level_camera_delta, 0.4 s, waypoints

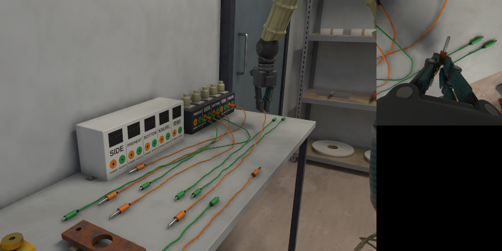R 297 340 1253, -1 100 2, 98 0 18, 12. Camera 433, 0 32 95, 100 1 0

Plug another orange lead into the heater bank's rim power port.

R465500547500438500488
